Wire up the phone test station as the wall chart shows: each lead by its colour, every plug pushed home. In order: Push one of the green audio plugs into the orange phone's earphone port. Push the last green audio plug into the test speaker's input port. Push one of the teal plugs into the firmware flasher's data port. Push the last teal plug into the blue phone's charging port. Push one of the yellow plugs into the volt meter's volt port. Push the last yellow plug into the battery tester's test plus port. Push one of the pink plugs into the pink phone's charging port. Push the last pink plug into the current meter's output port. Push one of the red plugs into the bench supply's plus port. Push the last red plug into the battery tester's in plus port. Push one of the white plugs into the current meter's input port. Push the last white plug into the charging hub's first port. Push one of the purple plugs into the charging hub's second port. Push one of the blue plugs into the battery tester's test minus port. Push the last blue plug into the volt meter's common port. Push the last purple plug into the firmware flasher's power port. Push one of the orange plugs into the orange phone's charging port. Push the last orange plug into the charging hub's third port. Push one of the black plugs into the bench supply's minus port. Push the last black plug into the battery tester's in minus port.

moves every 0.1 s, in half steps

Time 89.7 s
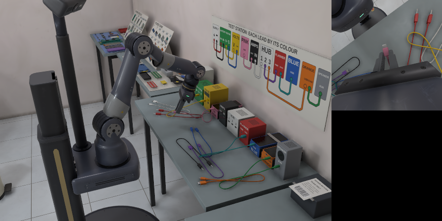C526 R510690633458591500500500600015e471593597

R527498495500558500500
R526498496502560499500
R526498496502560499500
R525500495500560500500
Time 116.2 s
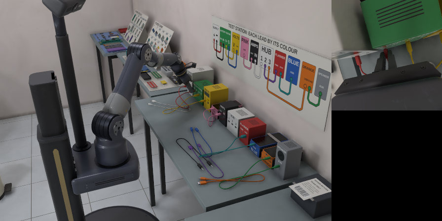C526 R533697710542590514533499406010e468613633

R519494505497500511500
R516496504499500503500
R516498504504498491500
R517500506505498490500
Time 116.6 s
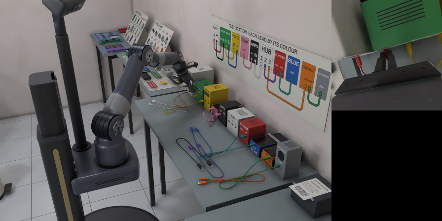C526 R534696710538591512533499406010e469614634

hold
R516498504
hold
R515498505
R505498501
R496498498
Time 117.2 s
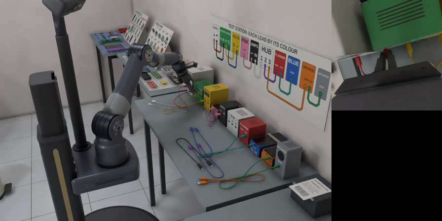C526 R534697710540591513533499406010e469614634

R495498496
hold
hold
R498496497500500500510
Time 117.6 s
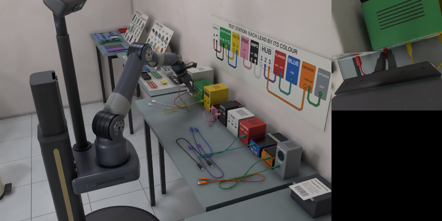C526 R534697710541590514534500406010e468613633

R496496498500500500507
hold
hold
R498490497
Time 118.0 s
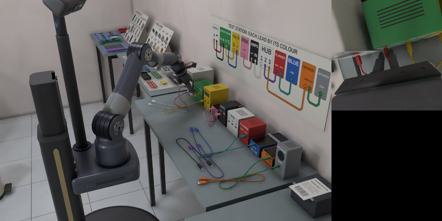C526 R533696710541590514534500406017e468612633

R495474496
R484454493500496500500
R465438488500490500500
R447444485500476500500
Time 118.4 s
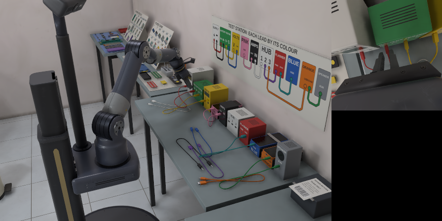C526 R529688709540590516537500407017e465608629

R439468483500456500500
R441490484500442500500
R444498485501436502500
R447500485499436503500
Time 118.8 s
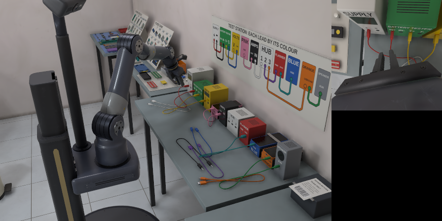C526 R517684706531590530570500428017e459598620

R448498487498434501500
R451498488498432501500
R452500487500432500500
R454500486500434500503
